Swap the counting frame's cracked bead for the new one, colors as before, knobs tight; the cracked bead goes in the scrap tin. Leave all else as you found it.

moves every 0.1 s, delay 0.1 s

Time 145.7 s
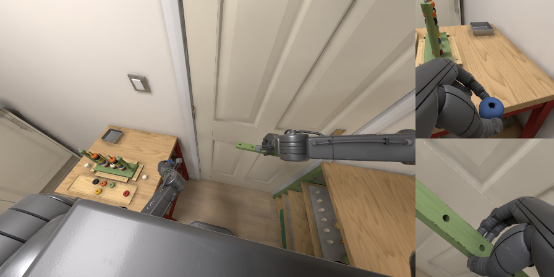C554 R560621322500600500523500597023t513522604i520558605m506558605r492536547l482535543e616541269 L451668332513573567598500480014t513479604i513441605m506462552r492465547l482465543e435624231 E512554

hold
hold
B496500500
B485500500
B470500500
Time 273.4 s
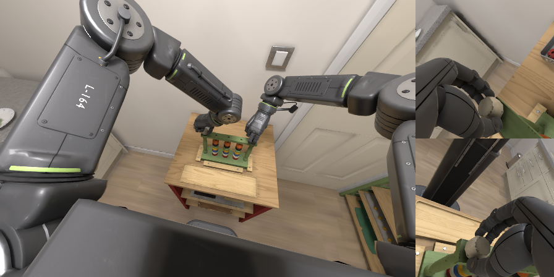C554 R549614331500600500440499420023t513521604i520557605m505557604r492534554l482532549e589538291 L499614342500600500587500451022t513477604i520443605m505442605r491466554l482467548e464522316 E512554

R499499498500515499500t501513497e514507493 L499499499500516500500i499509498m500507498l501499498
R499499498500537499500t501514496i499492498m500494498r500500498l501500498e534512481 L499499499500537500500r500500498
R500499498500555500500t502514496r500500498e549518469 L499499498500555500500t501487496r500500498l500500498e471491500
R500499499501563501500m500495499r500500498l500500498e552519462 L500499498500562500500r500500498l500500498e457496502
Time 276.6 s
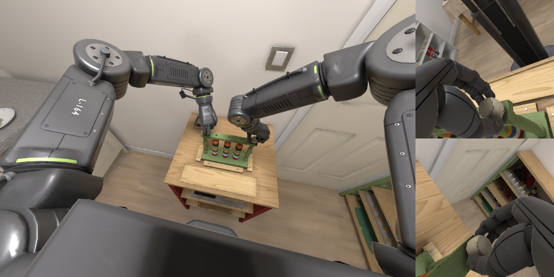C554 R549614331500600500600500509021t514523604i520557606m504557604r491536547l482535543e570521293 L499614342502600500477501597021t514478604i520444605m506444605r492464547l482465543e445540322 E512554

Rt502512497
R500498499500499500500t501506499i499495499m500496499 L500499498500499502500t499492498i499503499m500502499
R500498499500497500500t499500500i500499500m500499500 L500499498500498502500t501500500i500501500m500501500
R500498500500485500500t500499500i500501500m500501500 L499500498500485501500t500501500i500499500m500499500
R500499500500465500500t500499500i500502500m500502500 L499500498500465501500t500502500i500498500m500498500e464511496
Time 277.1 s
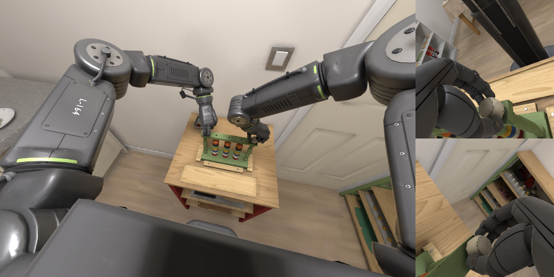C554 R549614331500600500599500511023t514522605i520558606m504557605r491536547l482535543e570521293 L499614342501600499475501597023t515480604i521444605m506444605r492464547l482465543e445539322 E512554

R500499499500448500500t500498500i500502500m500502500e530495489 L499500499501448501500t500502500i500498500m500497500e445518492
R500499498499439500500t500498500i500503500m500503500e546502485 L498499499500439500500t500502500i500497500m500497500
R500499498500436500500t499494500i500505500m500505500r500498502l500499502e559512480 L499498499500436500500t499504500i500494500m500495500r500501503l500500502e445506484
R501500497500435500500t499495500m501503500r500499503e570525474 L501498499500435499500l500501503
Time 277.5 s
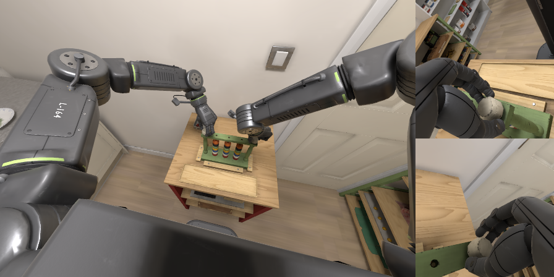C554 R550614331500600499575500567028t514519605i520560606m504560605r491536547l482535543e584520288 L499615342500600500424500565029t514482604i521441605m506440605r492464547l482465543e426543318 E512554

R501500497501437500500m501502500r500498506l501498505e573537468 L501499498500437499500i499497500m500497500r500502506l501501505e467484484
R502499498501441501500l500500503e569541463 L501499498501441499500t499501500
R502499499501447501500r500500503l500500503e555539465 L502499498501447499500r500500503l500500503e514447493
R503499500501459500500r500500502e538529472 L501497498500459499500r500500502e528443495
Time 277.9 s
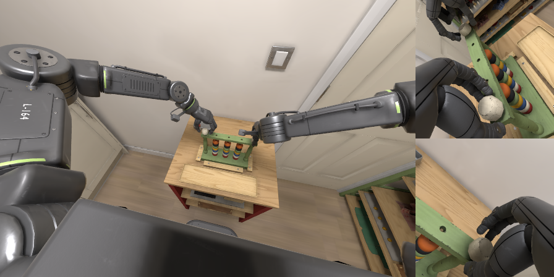C554 R549614331500600499509501600036t513515605i520564606m505563605r491534553l482534547e607532277 L499615343499600500400499494036t513485604i520437605m506437605r492466553l482467548e420531314 E512554

R503499500502470500500e523519481 L500497497499471498500r500500502l500500501e522461496
R502500500501477500500r500500502l501500501 L499498497499478499500
R499500500500479501500e509506491 L499500497500479499500
R498500499500480500500 L499500499500479499500l500500501
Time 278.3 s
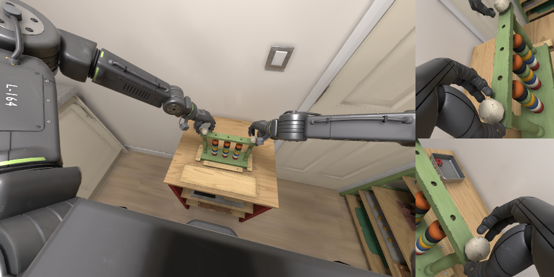C554 R549614331500600500470500596036t513515605i520564606m505563605r491534555l482534549e613536271 L499614342499600499409499459036t513485604i520437605m506437605r492466555l482466549e422524313 E512554

R499499499500479500500l500499501e504500495 L499499500501478499500
R500500498500475500500 L500499500501474500500
R501500498500469501500 L501499500501469500500l501501500
R501499500500465500500e496494503 L501498500501465500500e503517506
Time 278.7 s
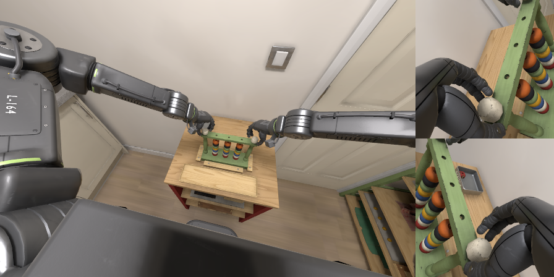C554 R549614331500600499445501583036t513515605i520564606m505563605r491534556l482533550e614534270 L499614342500600500425500434036t513485604i520437605m506437605r492466555l482467550e418533313 E512554

R500498502501462500500e505523500 L500499500500461500500
R499499501500456500500 L500499499500455500500
R500499498500449501500 L501499499500449500500
R500499497500442502500 L501500498501444500500e548494515
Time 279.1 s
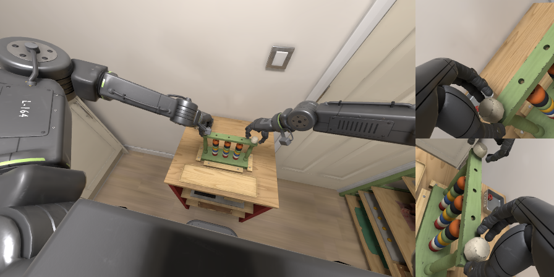C554 R550615332502600499412502548036t513515605i520564606m505563605r491534556l482533550e615544271 L499614342500600499466499406036t513485604i520437605m506437605r492466555l483467550e424538317 E512554

R499499497500438502500 L500500498500440500500e565477512
R498499498500436502500 L499499499501437501500e577463506
R498498499500436501500e462508537 L499498500501436501500e579462498
R498499498500440500500e456492538 L499498500501439501500e573468492
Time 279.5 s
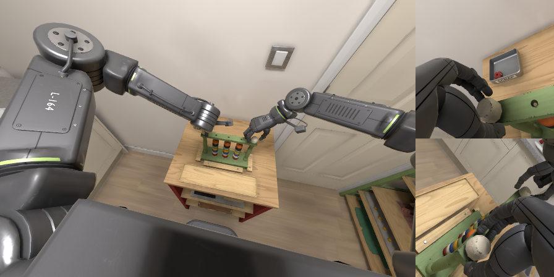C554 R549614331500600500403500475036t513515605i520564606m505563605r491534556l482533550e606552280 L499615342501600499537499407036t513485604i520437605m506437605r492466555l483467550e447528320 E512554

R497500498500443500500e444464540 L499498499500444501500e561478489
R498499499500456499500e445452533 L499498499500456501500e544488491
R501497501501475499500 L499498499500474500500
hold
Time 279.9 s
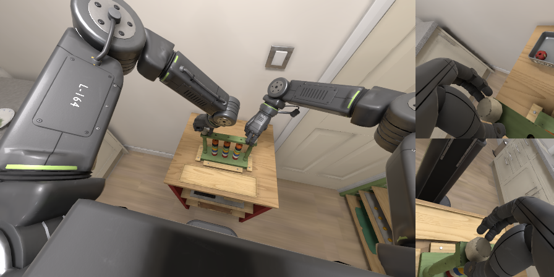C554 R548615331499600499436499423036t513515605i520564606m505563605r491534556l482533550e590540291 L499614342500600500585500447036t513485604i520437605m506437605r492466555l483467550e463522316 E512554

hold
hold
hold
R499499499500500499500
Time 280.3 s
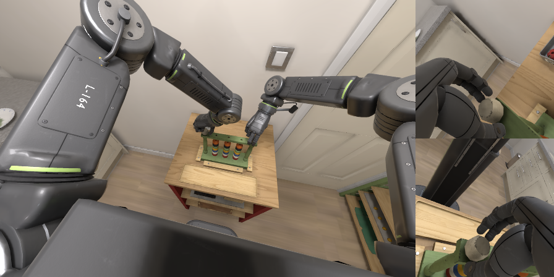C554 R549614331499600500440499420036t513515605i520564606m505563605r491534556l482533550e589539291 L499614342500600500587500451036t513485604i520437605m506437605r492466555l483467550e464522317 E512554

Rt500504500i500496500m500498501 Lt500497500i500503500m500503500
Rt500506500i500494500m500496501 Lt500495500i500505500m500505500
Ri500494500m500495500 Li500505500
Rt500505500i500494500m500494500 Lt500496500i500505500m500505500
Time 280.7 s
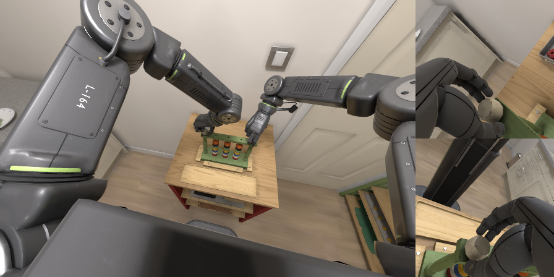C554 R549614331500600500440500420029t513519605i520560606m505561606r491534556l482533550e589539291 L499614342500600500587500451029t513482604i520440605m506440605r492466555l483467550e464522316 E512554

Rt500501499i500498499m500498499 Lt500496500i500505500m500504500
Rt500507499i499495499m500497499r500500499l501500499 Lt500496500m499500500
Rt501512497i499493498m500495498r500500497l501500498 Lt500498499i500502499m499502499
Rt501513497 Lt500493498i500504498m500504498r500500499l500500499
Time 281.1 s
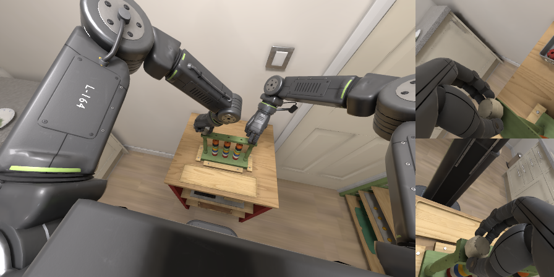C554 R549614331500600500440500420023t513521604i520557606m505557605r491534555l482533550e589539291 L499614342500600500587500451024t513479605i520443606m505442605r492466555l483467550e464522316 E512554

Rt501514496i499492498m500494498l501500498 Lt500490497i499505498m500506498r500500497l500500498
Ri499491498r500500498l501500498 Lt500491498
R500499498500503500500r500500498 L499499498500503500500l501500498
R500499498500522500500r500500498l500500498e519506490 L499499499500522500500r500500498l501500498
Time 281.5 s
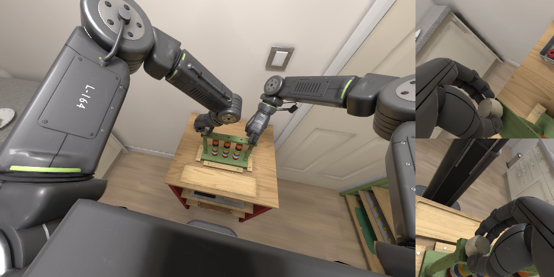C554 R549614331500600500439500420021t513522604i520557606m505556605r491534552l483533547e589539291 L499614342500600500587500451022t513478604i520444605m505443605r492466553l482467548e464522316 E512554

R500499498500543500500e538512478 L499499499500543500500r500500498
R500499498501558500500r500500498l500500498e551518467 L500499498500558500500m500504499r500500498l500500498e467492500
R500499498501563500500t502514496r500500498e550516462 L500499498500563500500t500489497i500505499r500500498l500500498e452500503
R500499499501565500500t504515496m500494498r500501498l500501498 L500500498500565500500t500488497i500506499m500505498r500500498e434516506
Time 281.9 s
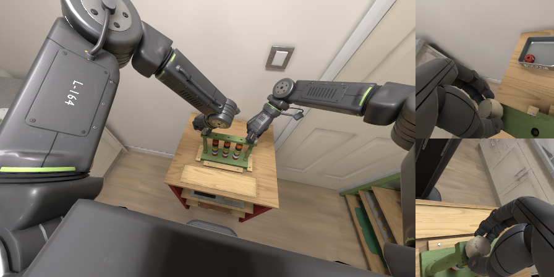C554 R549614331501600500408501460021t511522604i520556606m505556605r492534550l482533545e604543282 L499614342500600500552500414022t513478604i520444605m505443605r492466550l483467546e454519316 E512554

R499499500500565501500r500501498 L499500498500564500500t500487497i499507499m500507498r500500498l500499498e421530504
R499499500501562501500e517475476 L499499498500562499500r500499498e418541499
R498499499501559501500 L499499499501558499500e426542493
R498499499501548502500 L498499500501548499500l500499499e444536490
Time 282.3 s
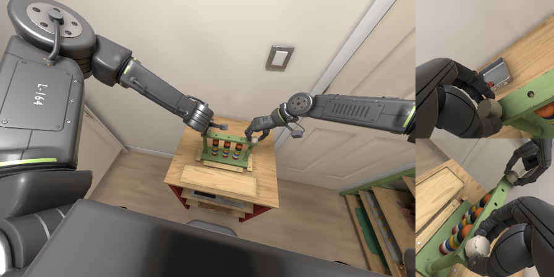C554 R550614332502600500407502536021t513522604i520556606m506555605r492534548l482534543e611534273 L499614342499600499477499403021t512477604i520445605m505443605r492466548l482466544e427530317 E512554

R499499498500535502500e473450508 L498500500501535499500e463524491
R500499498500525501500e482472505 L498499500500525499500t501487496r499499499e476516492
R499499498499521500500t503515496r500501499l500501499 L499499500500521499500t500489497i500504499m500506498l500499500
R499499498500520500500t503511498i499495499m499497499 L499499500500520500500t499487496i499505498m500507497
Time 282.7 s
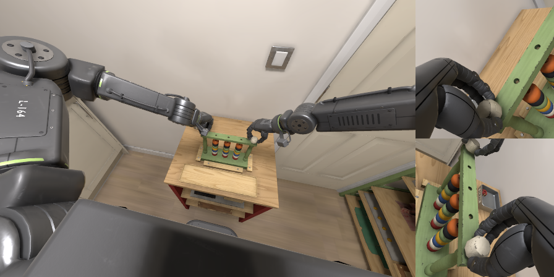C554 R550614331500600500430500572021t512522604i520556606m506555605r492535548l482534543e606522274 L499614342500600500438500422021t514478604i520446605m505443605r492465547l482466543e417537314 E512554

R500499499501521500500 L500500499500520500500r500499500e494501497
R500499500501523500500t504513497i499494498m500496499r500501499e521536492 L500500499500521500500e496500498
R500499500501528500500t504514496i499492497m500495498 L499500499499527500500m500506498
R500499500501533500500t504516496m500494498 L499500499499532500500t499489498i500502500m500504499e509484501
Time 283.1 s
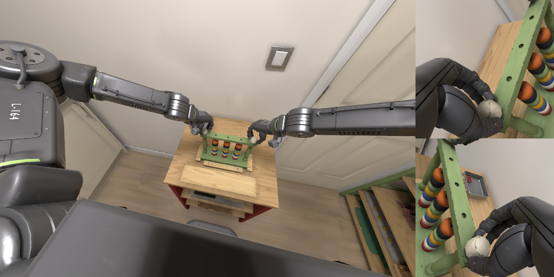C554 R549614331500600500451500587021t512522605i520556606m505555605r492536547l482535542e612533271 L499614342500600500420500440021t513478604i519446605m505444605r492464547l482465543e415536313 E512554

R500499500501537500500 L499499501500536500500t499491498e502499501
R500499500500542500500i498492498 L500499501501541500500t499489497i500504499m500506498e494529502
R499499500500547500500 L500500501501546500500t499487497
R498499500500552500500t503514496i498491498e471501530 L499500499500552499500t499486496m500506498
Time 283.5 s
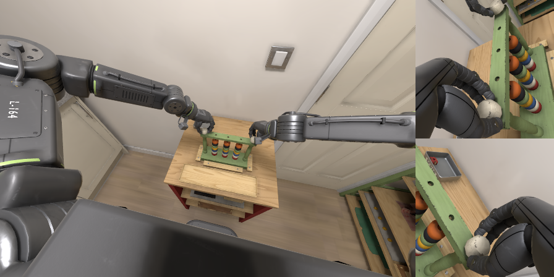C554 R549614332500600500496500600021t513523605i520557605m505556605r492536547l482535542e610539275 L499614343499600500402499482021t514478604i520446605m505444605r492464547l482465543e414541314 E512554

R498499499500557500500e455484537 L500499499499558499500
R499500499500561499500e439468540 L500499498499563499500i499504499
R499500499500564498500e429461537 L501500498499565499500t498487496e545518519
R500499499500564498500e427463529 L501500498499564499500e553507519
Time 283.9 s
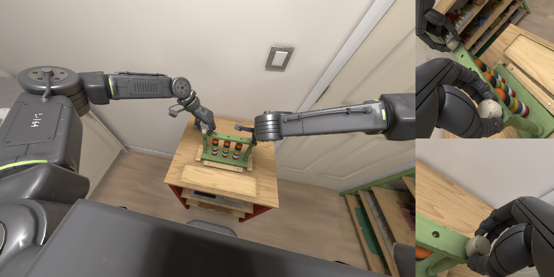C554 R549614332499600500561501579021t513523604i520556606m505556605r492536547l482535542e593531288 L499614343499600501413499549021t514478604i520446605m505444605r492464547l482465543e423551318 E512554

R500499499500560499500e431470521 L502500497499561500500e559489517
R500499499500555499500e439477514 L503500497499556501500e571462512
R500498499500539500500e457486508 L503498498500540501500e559458507
R500498499500521500500 Lt496486496m500504499
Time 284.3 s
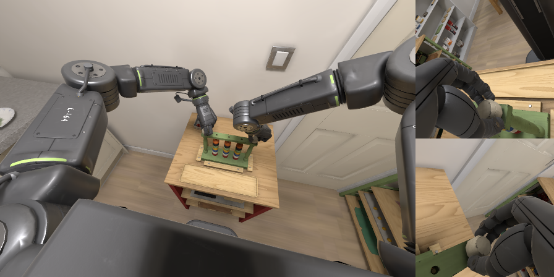C554 R550614331500600500598500520021t512523604i520557606m505556605r492536547l482535542e573522293 L499615342501600499467501594021t515479604i520446605m505445604r492464547l482465543e444542322 E512554

L501498499
hold
R499499498 Lt495485496
hold
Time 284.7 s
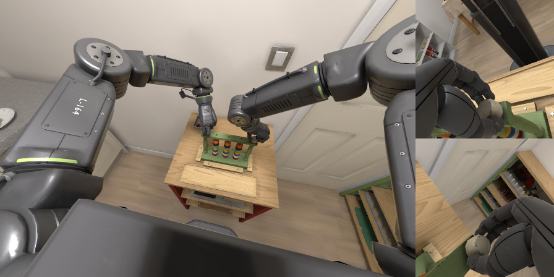C554 R550614331500600501600500509021t514523604i520557606m505557605r492536547l482535542e570521293 L499615342501600500477501597021t515479604i520446605m505444605r492464547l482465543e446539322 E512554

Rt502509498i499492498m500494498 Lt496490497i500503499m500503498
R500499499499498500500t501503499i500498499m500498499 L501499497500499501500t499497500i500501500m500501500
R500499499499492500500t500499500i500501500m500501500 L501499497500492501500t500501500i500499500m500499500
R500499499500473500500t500499500i500502500m500502500 L501499497500473501500t500502500e474509498
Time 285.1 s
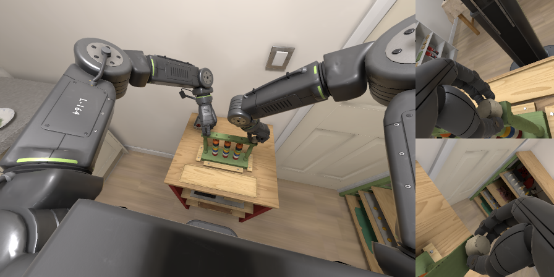C554 R550614331501600500599499511022t513523604i520558606m505557605r492536547l482535542e570521293 L499615342501600500476501597023t514480605i520445605m505444605r492464547l482465543e445539322 E512554

R500499499500454500500t500498500i500502500m500502500e522492490 L500500498500454501500i500498500m500498500e453517494
R500499498500441500500t500498500i500503500m500502500e541499486 L499500498500442500500t500502500i500498500m500497500e441518489
R500499498499437500500t500495500i500506500m500506500r500500501l500500501e553506482 L499499499500437500500t500505500i500494500m500494500r500500501l500500501e442513485
R500500497499436501500t499494500i500504500m500504500r500499503l500498504e565519477 L500498499500436500500t499504500i499493500l500502502
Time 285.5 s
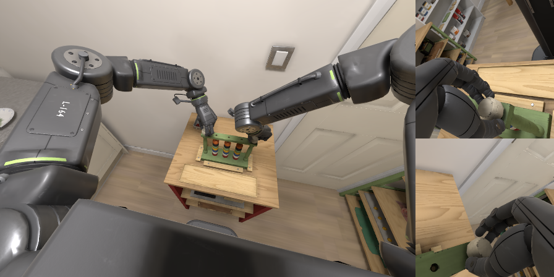C554 R550614331500600500579500561028t514520605i520561606m505560605r492536547l482535542e582519289 L499615342500600500429500570028t514482604i520442605m505441605r492464547l482465543e428543319 E512554

R501500498500437501500t499496500r500498506l500499503e573532470 L501498499500436499500i500495500r500502505l501503503
R501500498501440501500r500499504l501499505e571540465 L501498498500439499500i500498500r500501503l500501503e478472487
R503500498501444500500e562540463 L502499497500443499500t499500500m500499500r500502504l500500503
R503499499501453500500r500500502l501499503e545533468 L502498497500454498500r500502503l500500502e525444495
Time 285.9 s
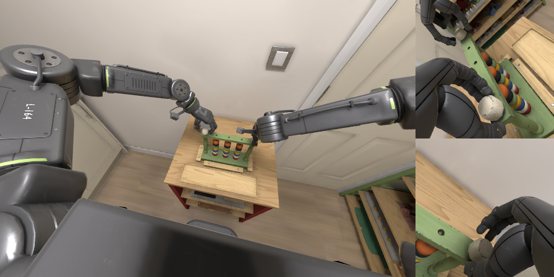C554 R549614331500600499516501599036t513515605i520564606m505563605r492534552l482533547e605531278 L499615343498600500400498501036t514485604i520436605m505437605r492465551l482467546e419534314 E512554

R503499500501465500500l500499502e529524477 L500498497500466498500r500501503e527453496
R502499500501474501500 L499498497499476499500l500500501e511481498
R500500500501479501500r500500502l500500501e510507490 L499499497499479499500l500500501
R498500499500480501500e506503493 L499499499500479499500r500499501l500500501
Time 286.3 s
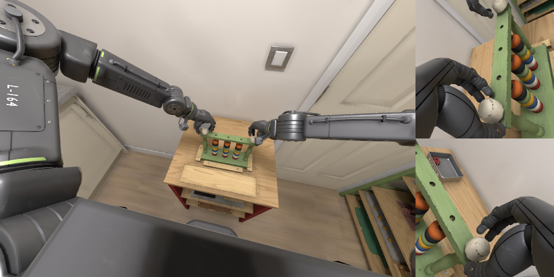C554 R549614332500600500473500596036t513515605i520564606m505563605r492534553l482532549e612536272 L498614342499600499408499461036t513485604i520436605m505436605r492467554l482467548e422524313 E512554

R498500499500480500500 L499500500501479499500l501500501
R500500499500477500500e500494498 L500499500501477500500l501500501e490522502
R501500498500471500500 L501499500501471500500r500500501
R502500499500467500500e495489503 L501499500501466500500l500500501
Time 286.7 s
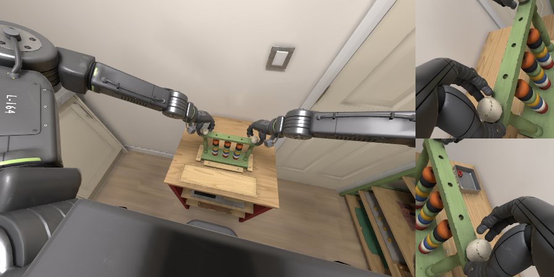C554 R549614331500600500448500585036t513515605i520564606m505563605r492534555l482533550e614535270 L499614342500600500422499438036t513485604i520436605m505436605r492466555l482467549e418532313 E512554

R500499501500463500500e502511501 L501499500501462500500
R499499501500458500500e509538498 L500499499500457500500
R499499499500451501500 L500499499500452499500
R500499497500445502500 L501500499500446500500e541500515
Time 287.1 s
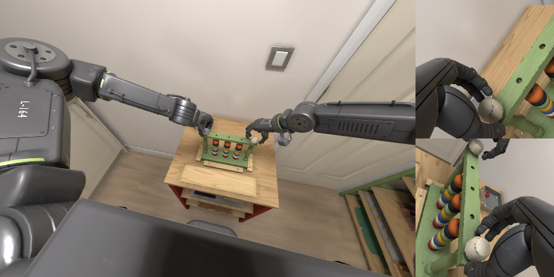C554 R550614332502600499415502553036t513515605i520564606m505563605r492534555l482533550e615543270 L499614342500600500460500408036t513485604i520436605m505436605r492466556l482467550e423538317 E512554

R500498497500440502500 L501500498500441500500e559484515
R499498498500437502500 L500499498500438501500e574466509
R498499499500435501500 L499499499501436501500e579462502
R498500498500438501500e458501538 L498499499501438502500e576465494
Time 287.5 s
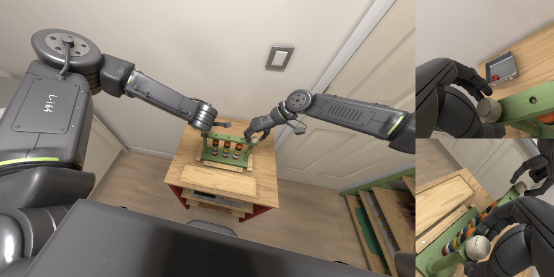C554 R550614331500600500401500483036t513515605i520564606m505563605r492534555l482533550e608552279 L499615342501600499530499405036t513485604i520436605m505436605r492466556l482467550e444530320 E512554

R497500498500442500500e450475539 L498498500501442501500e567473490
R498499498500450500500e442453537 L499497499500450501500e552484490
R500497500501467499500e453456525 L499497499500467500500
L499498499500484500500
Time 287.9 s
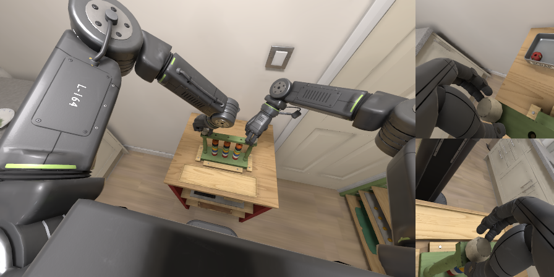C554 R548615331499600499434498425036t513515605i520564606m505563605r492534555l482533550e590541291 L499615342500600500583500444036t513485604i520436605m505436605r492466556l482467550e462522317 E512554

L499499499
hold
hold
hold
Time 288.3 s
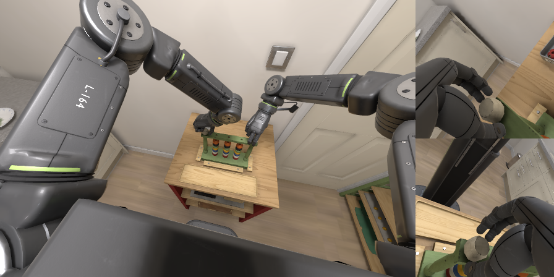C554 R549614331499600500440499420036t513515605i520564606m505563605r492534555l482533550e589538291 L499614342500600500587500451036t513485604i520436605m505436605r492466556l482467550e464522317 E512554

Rt500501500i499498500m500499500
Rt500505500i499493500m500495500 Lt500495500i500505500m500505500
hold
Rt500505500i500493500m500495500 Li500505500m500505500
